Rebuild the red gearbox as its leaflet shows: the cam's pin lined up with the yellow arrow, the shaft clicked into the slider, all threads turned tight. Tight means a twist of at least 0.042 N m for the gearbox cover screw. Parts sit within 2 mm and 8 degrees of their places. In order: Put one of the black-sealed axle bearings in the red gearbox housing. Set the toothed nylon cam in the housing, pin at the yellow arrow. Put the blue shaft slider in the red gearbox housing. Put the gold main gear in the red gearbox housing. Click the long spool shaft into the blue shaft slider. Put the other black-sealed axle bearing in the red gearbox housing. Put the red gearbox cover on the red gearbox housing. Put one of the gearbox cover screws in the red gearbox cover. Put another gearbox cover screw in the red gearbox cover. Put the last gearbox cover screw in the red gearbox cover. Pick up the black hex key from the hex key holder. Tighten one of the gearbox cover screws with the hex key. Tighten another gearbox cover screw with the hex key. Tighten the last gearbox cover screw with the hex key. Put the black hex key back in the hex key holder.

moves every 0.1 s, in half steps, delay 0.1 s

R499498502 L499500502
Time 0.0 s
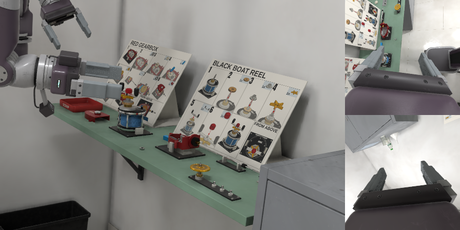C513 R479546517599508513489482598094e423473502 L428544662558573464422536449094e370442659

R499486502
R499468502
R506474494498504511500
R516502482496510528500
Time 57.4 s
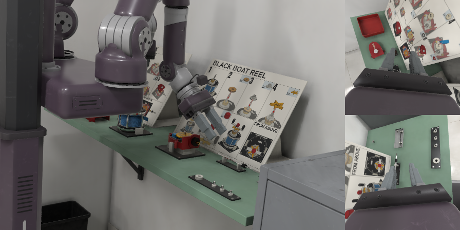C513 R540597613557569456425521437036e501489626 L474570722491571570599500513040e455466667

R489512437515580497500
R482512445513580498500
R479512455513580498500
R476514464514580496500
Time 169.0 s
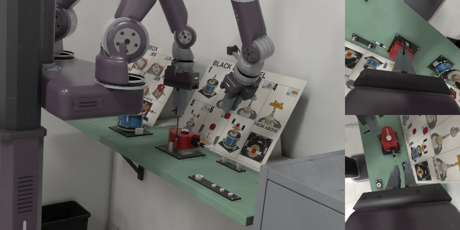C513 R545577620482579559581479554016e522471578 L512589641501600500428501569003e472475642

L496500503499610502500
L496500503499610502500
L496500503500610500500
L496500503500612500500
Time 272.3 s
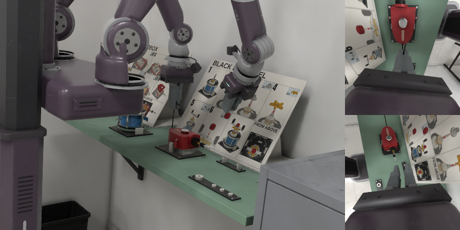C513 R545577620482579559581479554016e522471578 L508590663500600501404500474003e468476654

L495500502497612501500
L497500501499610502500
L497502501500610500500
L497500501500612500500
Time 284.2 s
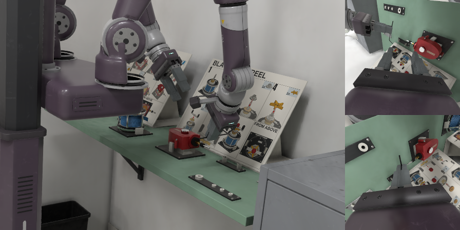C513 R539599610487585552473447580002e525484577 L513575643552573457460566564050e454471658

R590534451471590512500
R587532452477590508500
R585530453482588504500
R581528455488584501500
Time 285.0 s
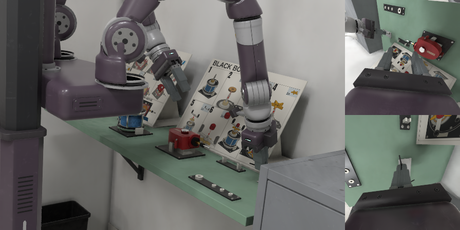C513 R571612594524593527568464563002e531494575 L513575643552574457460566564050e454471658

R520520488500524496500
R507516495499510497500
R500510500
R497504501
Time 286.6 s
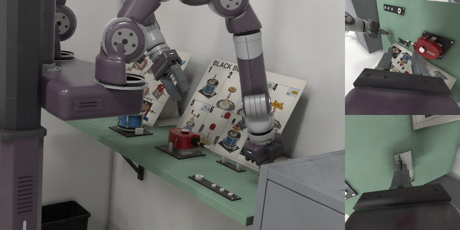C513 R575619592529592525574462555002e532501575 L513575643552574457460566564050e454471658

R498502499
hold
hold
hold
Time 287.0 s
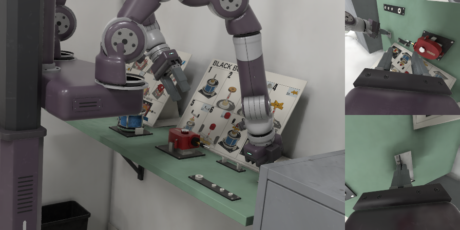C513 R575619592530592525574461555002e532501575 L513575643552573457460566564050e454471658

R496498500500500500510
R496498500500500500508
hold
hold
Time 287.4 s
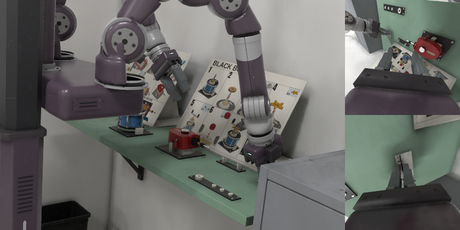C513 R575619592530592525574461555010e532501575 L513575643552573457460566564050e454471658

hold
hold
R495486497
R491470495500500500540
R493448496497500501500
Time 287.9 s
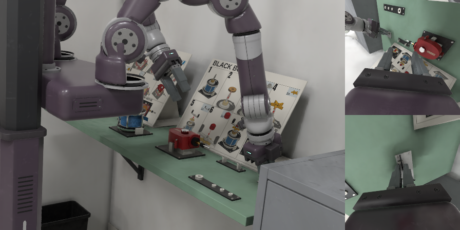C513 R574617592530592525574461555027e531498574 L513575643552574457460566564050e454471658

R494432499495500504500
R499422502493500505500
R503422504492500507500
R504430505493502508500
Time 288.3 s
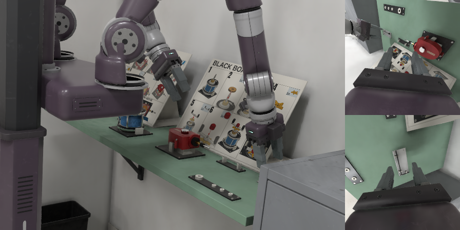C513 R574604591527594521575466556050e530487575 L513575643552573457460566564050e454471658

R503444504494502506500
R500462504
R498474504497500501500
R497486501
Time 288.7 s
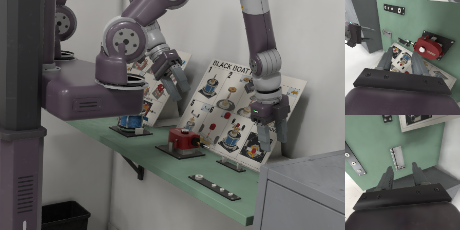C513 R575593592524596517577470557050e531474577 L513575643552573457460566564050e454471658

hold
hold
hold
hold
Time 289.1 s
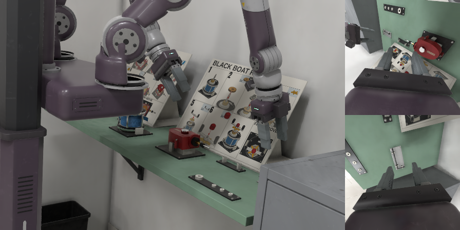C513 R575592592524596517577471557050e531474578 L513575643552573457460566564050e454471658

hold
hold
hold
hold
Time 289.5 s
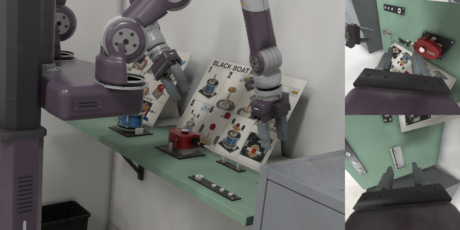C513 R575592592524596517577471557050e531474578 L513575643552573457460566564050e454471658

hold
hold
hold
hold
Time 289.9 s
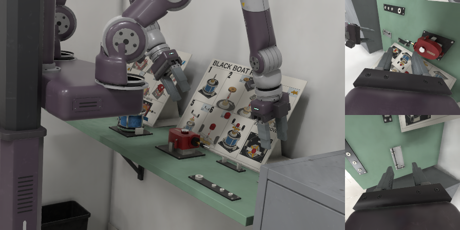C513 R575592592524596517577471557050e531474578 L513575643552573457460566564050e454471658

done
